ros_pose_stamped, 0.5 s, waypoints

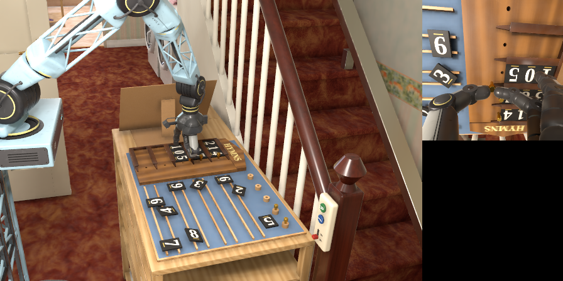R 622 152 80, 0 5 -100, -12 99 5, 6, tips 0 -17 158, 30 95 176, 0 13 160, -30 95 176. Camera 387 -1372 936, 18 87 -46, 98 -19 3
pose: {position: {x: 0.6222, y: 0.1519, z: 0.0799}, orientation: {x: -0.058, y: 0.998, z: 0.024, w: 0.002}}
gripper: {position: 0.0059}
thumb: {thumb_x: 0.0000, thumb_y: -0.0167, thumb_z: 0.1579}
index: {index_x: 0.0303, index_y: 0.0946, index_z: 0.1760}
middle: {middle_x: 0.0000, middle_y: 0.0126, middle_z: 0.1599}
ring: {ring_x: -0.0303, ring_y: 0.0953, ring_z: 0.1760}

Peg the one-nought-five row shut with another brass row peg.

pose: {position: {x: 0.6023, y: 0.1719, z: 0.0735}, orientation: {x: -0.058, y: 0.998, z: 0.026, w: -0.001}}
gripper: {position: 0.0002}
thumb: {thumb_x: 0.0000, thumb_y: -0.0132, thumb_z: 0.1560}
index: {index_x: 0.0303, index_y: 0.0949, index_z: 0.1762}
middle: {middle_x: 0.0000, middle_y: 0.0076, middle_z: 0.1571}
ring: {ring_x: -0.0303, ring_y: 0.0952, ring_z: 0.1760}
